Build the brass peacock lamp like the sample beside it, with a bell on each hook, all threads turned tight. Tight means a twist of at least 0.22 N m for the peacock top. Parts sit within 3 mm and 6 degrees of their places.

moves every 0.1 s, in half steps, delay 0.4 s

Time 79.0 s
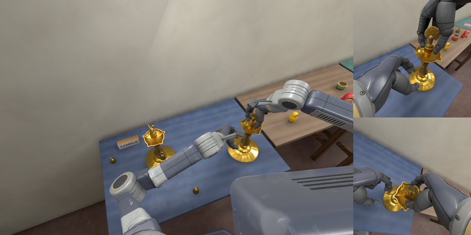C551 R566655368497599483466515593033t515522624i523571625m507570625r490540565l479539557e645614313 L549672356557582498497500400036t515479624i524428625m506428625r490460566l479461560e449655303

R496500495500390500500e458514549
R496498495500390500500e450490556
R496498495502390499500e442482558
R498498494502388499500
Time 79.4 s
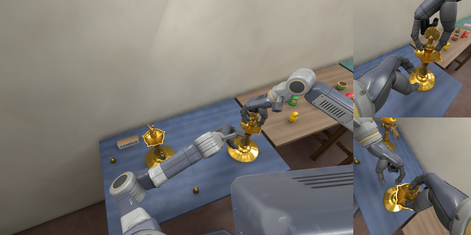C551 R566655368509599486411515543033t515522624i523570625m507570625r490540566l478539559e641621318 L549672356557582498497500400036t515479624i524428625m506428625r490460566l479461560e449655302

R498498494500388500500e438458552
R498498494500390500500e441416542
R501498496500390500500e439400532
R501498496500390500500e436404523
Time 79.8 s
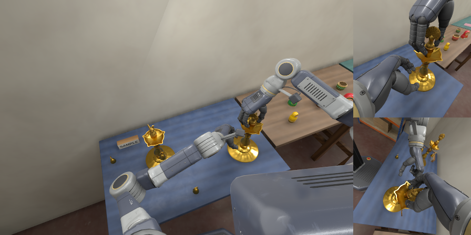C551 R566655368517599499413514454033t515522624i523570625m507570625r490540566l478539560e629619330 L549672356557582498497500400036t515479624i524428625m506428625r490460566l479461560e449655302

R501498496500392500500e440422515
R501498497500394500500e453456510
R501498497500408500500
R501500497500430500500e483496506
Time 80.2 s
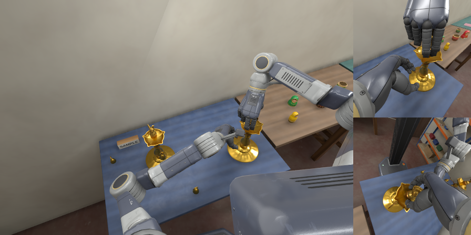C551 R566655367512599511475514404033t515522624i523570625m507570625r490540566l478539560e617600336 L549672356557582498497500400036t515479624i524428625m506428625r490460566l479461560e449655302

R501500497500460500500
hold
hold
hold
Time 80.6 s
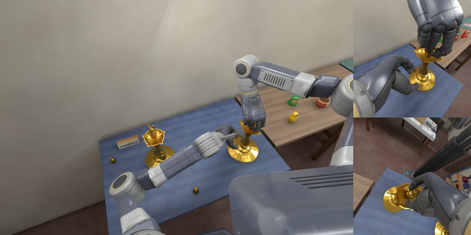C551 R566655367504599516536514408033t515522624i523570625m507570625r490540566l478539560e610593338 L548672356557582498497500400036t515479624i524428625m506428625r490460566l479461560e449655302

hold
R497498497
hold
hold
hold
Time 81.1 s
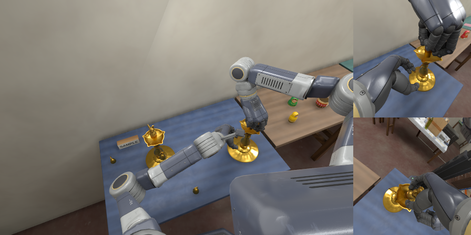C551 R566655368502599516546514412033t515522624i523570625m507570625r490540566l478539560e610593338 L549672356557582498497500400036t515479624i524428625m506428625r490460566l479461560e449655302

R499500498t500508500i500496500m500495500
R499500498501502502500t500510500 L497498497
R499500498501504502500t500504500i500495500m500495500
R499500498500506500500t500498500i500495500
R499500498500514500500t500501500i501500500m500499500 L499498498
R499498498500522500500t502518495i499493498m499492497r500500499l501500498e498498501
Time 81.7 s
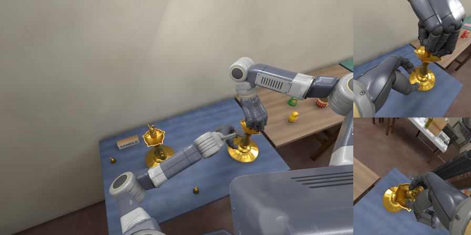C551 R566655368502599516546514412027t515526624i523569625m507568625r490540566l478539560e610593338 L549672356557582498497500400036t515479624i524428625m506428625r490460566l479461560e448655302

R497498499500540500500t504534487i498485495m499484493r500500497e496480495
R497500499500560500500t505537483i497482493m499481491l501500497
R497498499500584500500i497482493m499483492r500500497e520500491
R497498497500600500500t505536483i497481493m499482492r500500497l501500497
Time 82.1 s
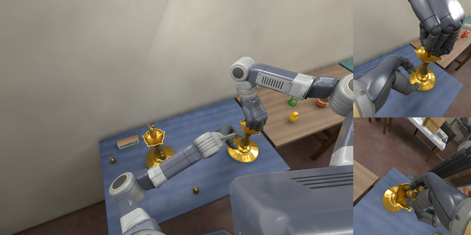C551 R566655367502599516539514409024t515527624i524566626m507566626r490540566l478539560e610594338 L548672356557582498497500400036t515479624i524428625m506428625r490460566l479461560e448655302

R497498499500608500500i497481493r500500497
R497498499501610502500r500500497l500500498e565530473
R497498497502610499500r500500497l500500498e573542466
R497498499502612499500t505534485i497483494m500484493l500500498e572536458
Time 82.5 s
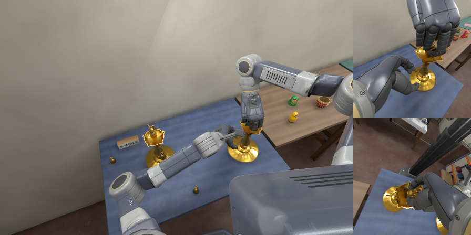C551 R566655368511599512488514402018t514531624i524565625m506564625r490540562l479539557e614592336 L548672356557582498497500400036t515479624i524428625m506428625r490460566l479461560e448655302

R497498499500612500500t505533485i497484494m500485493r500501498l500501498e569530450
R499498498500610500500t505530487i497485495m500486494
R499498498500608500500t505528489i497486496m500487495r499501499l500501499e555508445
R499498498500606500500t505526490i497487496m500488495r499501499l500501499e543502449
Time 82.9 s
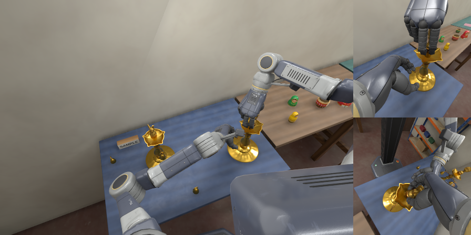C551 R566655368516599501420514442018t514531624i525564625m505563625r491540559l479539554e629599328 L548672356557582498497500400036t515479624i524428625m506428625r490460566l479461560e448655302

R499498498500600500500t505525490i497488496e532496457
R499498498499596498500t505524491m500489495r500501499l500501499e522492467
R499500498499594498500t505522492i497489496m500489496r500502499l500501499e514492478
R499500496500592500500t505524492i497488496e504500492
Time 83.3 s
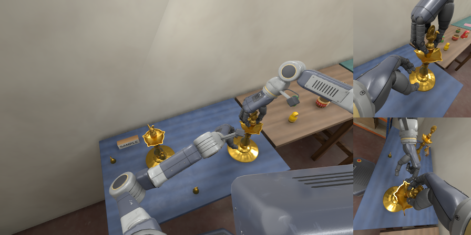C551 R566655368512599488403514520018t513531624i525564625m506564625r490541557l479540552e642601316 L548672356557582498497500400036t515479624i524428625m506428625r490460566l479461560e448655302

R499498496501592497500t506525491e500510506
R499500496499594498500t506527490i497487496m499488495e485524529
R499500496499596498500t507527489e474530545
R499500496499602498500t507528489i498486495m499487494
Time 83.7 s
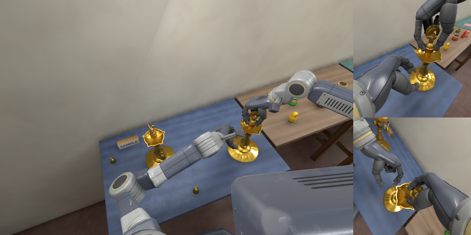C551 R566655368501599483440514579019t513530624i524564625m507564625r490542556l478542551e646600310 L548672356557582498497500400036t515479624i524428625m506428625r490460566l479461560e448655302

R501500496499608498500t508528489
R501498496499612496500t509529488i498485495m500486494e430470567
R499498496499612496500t510529488
R499498496499604496500t512529488e424476556
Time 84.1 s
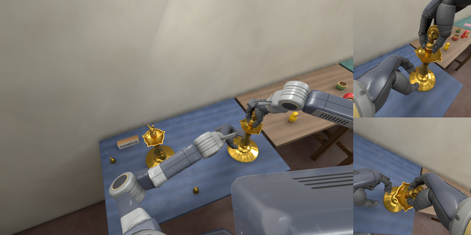C551 R566655368489598486505514599019t512531624i523565625m506564625r490543556l478542551e641604317 L548672356557582498497500400036t515479624i524428625m506428625r490460566l479461560e448655302

R498500494499592498500t515528489e434474542
R498498494499576498500t518527490i497488496e447482531
R497498497497560499500t520525491m499487495
R497498499497536499500t521522492i496488496m499488495
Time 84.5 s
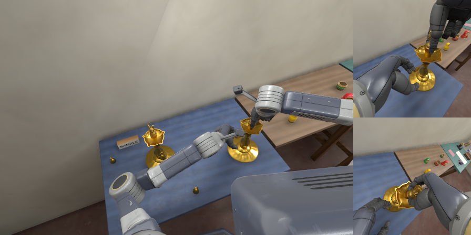C551 R566655368482598499581515557016t506532623i525562625m507565625r490543556l478542551e627598330 L548672356557582498497500400036t515479624i524428625m506428625r490460566l479461560e448655302

Rt520519493i496489496m499489496
R498498501499482498500t519517494i496490496m499491496e502490495
R499498503499452498500t518516495m500492497e519498487 Li500502500
R499498503499458498500t517517494i497488496m500492497
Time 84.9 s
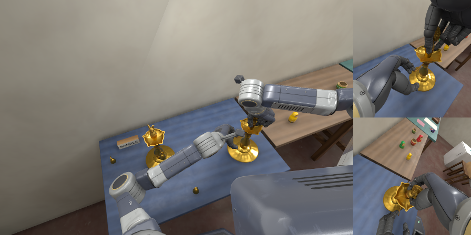C551 R566655367484598506597515520015t506534622i525563625m506564625r490543556l478542551e620597334 L548672356557582499497500400036t515479624i524427625m506428625r490460566l479461560e448655302

Rt518523491i497484495m500490496
Rt516527489i497482494m500489495
Rt516529488m500489495
R497498503500500500500t514525491i497484495m500490496 Li500503500
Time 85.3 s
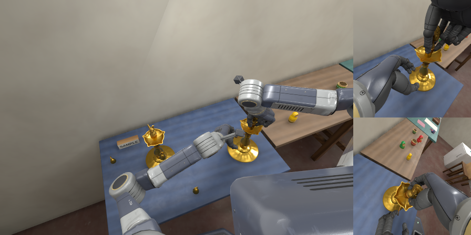C551 R566655367483599502591514540017t511532623i524566625m505562625r490543556l478542551e623597332 L548672356557582499497500400036t515479624i524426626m506428625r490460566l479461560e448655302

R497498503500496500500t506510497i498493498m500496498 L501500497
R497498503500492500500t500499500i500501500m500501500 L502502499i499503500
R498498505499476498500t500498500i500502500m500502500
R498498505499456498500t501497500i500503500m500503500e525516487
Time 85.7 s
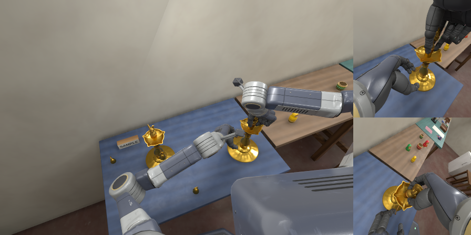C551 R566655367483599502590514541016t511532623i524565625m505562625r490543556l478542551e623597332 L548672356557582499497500400036t515479624i524427626m506428625r490460566l479461560e448655302

R497498503500428500500t502497500i500504500m500504500 Li500502499
R500498500500404500500t503494500i500504500m501505500r500499504l500499503
R502496499502406499500t504494500i499502500m501506500
R499496498502422499500m501504500r500498507l501498506 Li500501500
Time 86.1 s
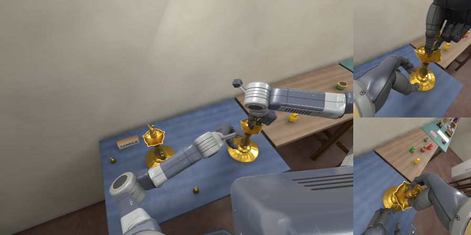C551 R566655368483599498577515562023t510528624i524568625m505566625r490543556l478542551e627598330 L549672357557582498497500400036t515479624i523428626m506428625r490460566l479461560e449655302

R499498498502452499500t502499500m501501500l500499503 Li500501500
Rt501500501r500501503l500500503
Rr500500502l500500502
Rr500500502
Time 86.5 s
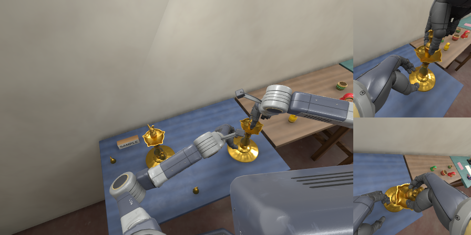C551 R566655368487599489530514594033t514523624i524571625m506571625r490541560l478540554e639604320 L549672357557582499497500400036t515479624i523428625m506428625r490460566l479461560e449655302

Rt500502500i500499500m500498500r500499503l501499502
R499500496t500505500i500491500m500496500r500499502l501499502 Li500501500
R497500497497502499500t500505500m500496500 L497496497499502498500
R497500497497504499500t500505500i500496500m500496500 L495496498i501501500
R499500496500506500500t500505500i500501500m500496500
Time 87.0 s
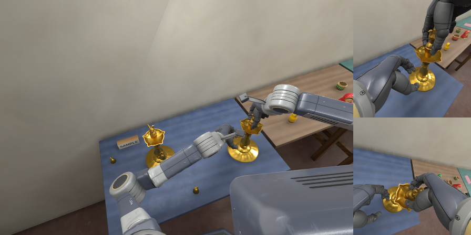C551 R566655368488599489522514597033t515523625i523570625m507571625r490541565l478540558e640605319 L549672357557582498497500400036t515479624i523428625m506428625r490460566l479461560e449655302

R499498496502510499500t500500499m500495500
R499498496500514500500t500505498i500496499m500498499
R499500496500528500500t502523492i498487496m499490495r500500497l500501498
R499500496500544500500t504533487i498483494m499485492l501500497 Li499500500
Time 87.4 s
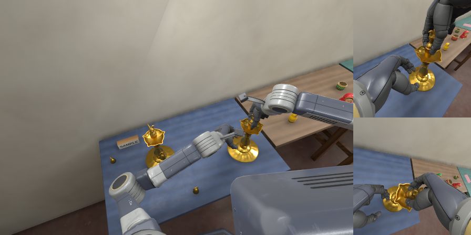C551 R566655368488599488524515596024t515527625i524565626m507566625r490540566l479539560e639604319 L548672357558582498496500400036t515479624i524428625m506428625r490460566l479461560e448655302

R501498496499560498500t504531488m499485493r500500497l501500497
R501498496499574498500t506534485i497484494m499483492r500500497l501500497e449474541
R500498494499576498500t509537483i496483494m498480491r500500497e446468538
R502498493500570500500t512540479i495481492m499478489r500500497l500500498e451472530
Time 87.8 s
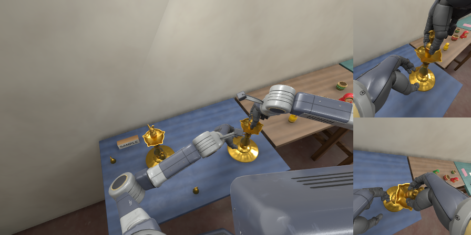C551 R566656368486599491540514591020t514530624i524563625m507565625r490540565l479539559e636603323 L548672357558582498496500400036t515479624i524428625m506428625r490460566l479461560e448655302

R502498495500558500500t515537481m499478490r500500497l500500498
R504498492500546500500t518534484i496483493m499479491l500500498e470486517
R503498490498528501500t520531487i496485494m497482493r500501497l500501498
R501498491t521527489i497487495m499484494l500501498 L501498496
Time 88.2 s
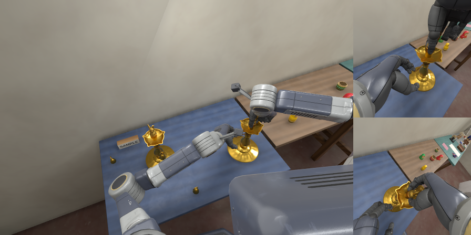C551 R565656368484599500583514554015t506533622i525561625m506566624r490540561l479539555e625598331 L548672357558582498496500400036t515479624i523428625m506428625r490460566l479461560e448655302

R500498494498480501500t521524491i496489496m499485495
R500498494498452501500t520521492i497490496m499487495r499501499l500501499e529520486
R501498496500458500500t518520493m499486495r499501499 Li500502499
Rt513519493l500501499
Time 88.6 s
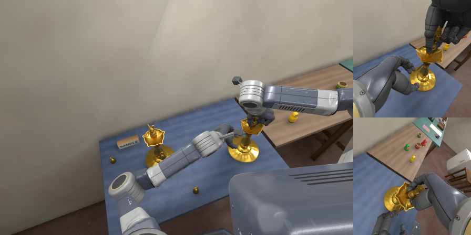C551 R566656368484599504593514535015t505533622i525561625m506567625r490540558l479540553e622596333 L548672357558582498496500400036t515479624i524427626m506428625r490460566l479461560e448655302

Rt510524491i496486495m500485494r500501499
Rt509526489i496485494r500502499 Li500503500
Rt508524491i497487496m500487495r500501499
Rt504510497i499494498m500494498r499500500
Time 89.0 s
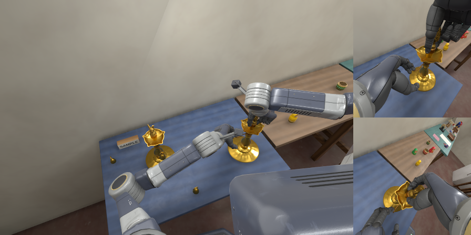C551 R566655367484599499581513557018t516531624i525563625m505565625r490541557l478541551e626598330 L548672357558582498496500400036t515479624i524426625m506428625r490460566l479461560e448655302

Rt500499500i500501500m500501500r500499501 Li500504500
Rt500498500i500502500m500502500
Rt501497500i500504500m500503500
Rt501497500i500504500m500504500
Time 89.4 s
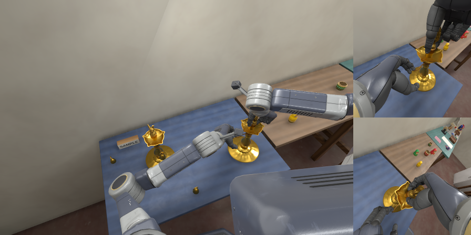C551 R566655367484599499581513557018t515531624i525563625m505565625r490543556l478542551e626598330 L548672357558582498496500400036t515479624i524427625m506428625r490460566l479461560e448655302

Rt501489500i500511500m501511500r500499502l501498502
Rt500482500i499518500m501518500r500497503l501498505 Li500503499
Rm501513500r500499506l500499504
Rm501506500r500500504l500499503
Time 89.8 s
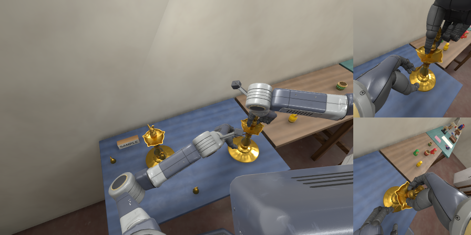C551 R566655368484599499581514557024t515528624i525566625m505568625r490542557l478542551e626598330 L548672357558582498496500400036t515479624i524428626m506428625r490460566l479461560e448655302

Ri499503500r500500503l500500502 Li500502500
Rr500500502 Li500501500
R499498496500498500500r500500502l500500502
R499498498500494500500r500500502
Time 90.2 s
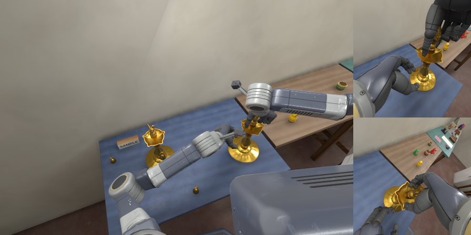C551 R566655368484599499581514556058t516511624i525583625m506584625r490540561l478540555e626598330 L548672357558582498496500400035t515479624i524429625m506428625r490460566l479461560e448655302

R499498498500488500500r500500502l500500502
R499498498500478500500 Li500500499
R499498498500468500500l501500502
R499500498500456500500 Li500499500
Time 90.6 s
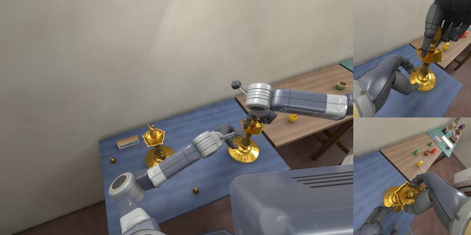C551 R566655368484599499580514558060t515509624i524585625m506584625r490540564l478539558e627598330 L548672357558582498496500400035t515479624i524429625m506428625r490460566l479461560e448655302

R499498496500446500500
R499478496501442502500e539518467
R499452498501438502500
R499432498500438500500e531506468
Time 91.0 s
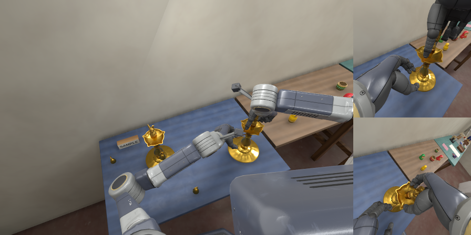C551 R566655367485599494564514575060t516509624i524585625m506584625r490540566l479539560e631600327 L548672356558582498496500400035t515479624i524429625m506428625r490460566l479461560e448655302

R499424498500442500500e518506479
R499428498500452500500
R499440498500462500500e505508496
R499466496500478500500e501510502
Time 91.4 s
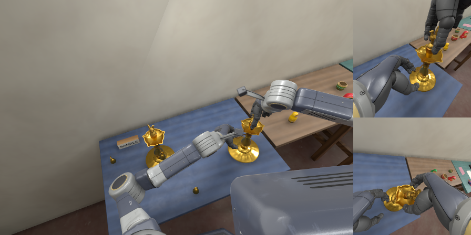C551 R566647367488599488525514596060t516509624i524585625m506584625r490540566l479539560e639602319 L548672357558582498496500400036t515479624i524428625m506428625r490460566l479461560e448655302

R499492496500492500500e498512505
Re499506503
hold
hold
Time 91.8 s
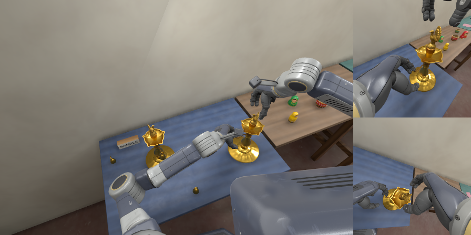C551 R566634367492599485497514599060t516509624i524585625m506584625r490540566l479539560e641603318 L548672357558582498496500400036t515479624i524428625m506428625r490460566l479461560e448655302

hold
Rt499499501i499502501m500497499
Rt499493501i497508501m499481492
Rt499485501i494515500m499465474
Rt500482499i494517498m500465458
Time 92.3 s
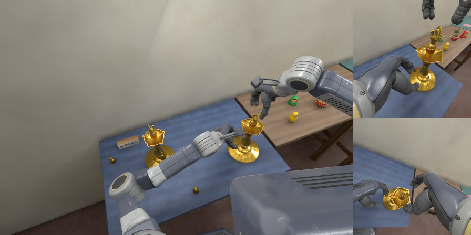C551 R566635367492599485496514599060t515509624i524585625m506584625r490540566l479539560e641604318 L548672357558582498496500400036t515479624i524428625m506428625r490460566l479461560e448655302

Rt501486498i495512498m503479464
Ri497506498m502495478
Rt500497499m500498492
Rm500500495
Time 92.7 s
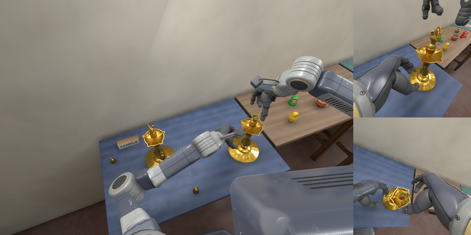C551 R566635367492599485496514599065t514495625i518600626m505550599r490540566l479539560e641604318 L548672357558582498496500400036t515479624i524428625m506428625r490460566l479461560e448655302

Rt500502501i500498501m499500496
Rt500510501i500490501 L492492507500502500500
Rt500516501i500488501m500500499 L483482517500504500500
R497500499t500513501i500488500 L467466514501504502500e476472504
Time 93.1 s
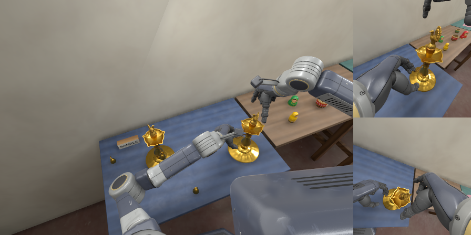C551 R566635367492599485496514599070t515488623i515603624m507543576r490540566l479539560e641604318 L548672357558582498496500400036t515479624i524428625m506428625r490460566l479461560e448655302

R497500497i499490499 L450454503e466468499
R487494488500496500500i499489500 L431444484501498508500e455466493
R475488477501492502500t500501498i500488500 L413440465500496517500e449458488
R458490464502484506500t500507499i500495500 L406436457502496523500e446450485
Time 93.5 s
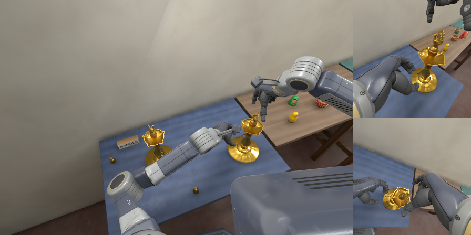C551 R566635367492599485496515599048t515503627i516589626m506544574r490540566l479539560e641604318 L543667359557582497494500400036t515479624i524428625m506428625r490460566l479461560e445652303

R440498451501476510500t500510500i500496500 L406434455502496523500e450446484
R429518442501468515500t500510500 L408434456500496523500e450440484
R423538438502462516500t500505500i501491499l500500499 L408432456498496524500e454436482
R424554440500460517500t500499500i500499500l500500499 L406434457498496524500e455438474
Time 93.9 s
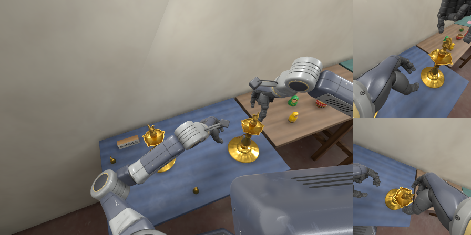C551 R561634363491598485490514598040t515506625i515578625m506544574r490540566l479539560e640604319 L527656354548588499497500400036t515479624i524428625m506428625r490460566l479461560e434643300

R426562441498460518500t500502500i500498500l500500499 L404438455500496523500e453444462
R429568442498460518500t500503500i500504501l500500501 L408450456499496522500
R431572444495460517500i500502500l500500501 L416464460498496520500
R433576447493460517500 L432478469499498515500
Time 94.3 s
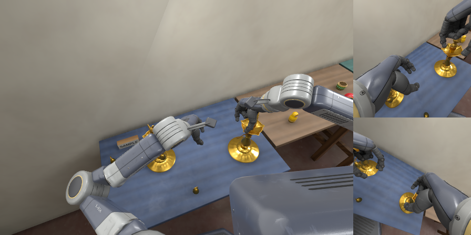C551 R545641350484597482462511592029t515514625i515573625m506544574r490540566l479539559e637613323 L506642345533595500500500400036t515479624i524428625m506428625r490460566l479461560e424631295

R436580450493460517500e474576499 L452492479499500509500
R439582454493460515500e473570497 L475498488
R442584455492460513500e467568497
R442588457490462514500e463566496 L501500497
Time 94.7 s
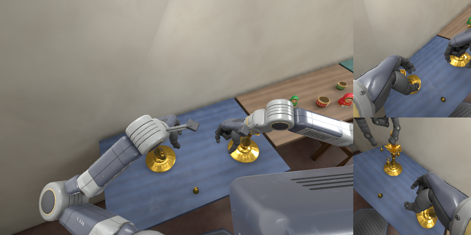C551 R529657338479594473435507576028t515517625i515576625m506544574r490540566l479539560e633631324 L488634337519598501503500400036t515479624i524428625m506428625r490460566l479461560e416624286

R445588458489462512500
R453582462491466510500
R459572468493470509500
R471556476494480506500
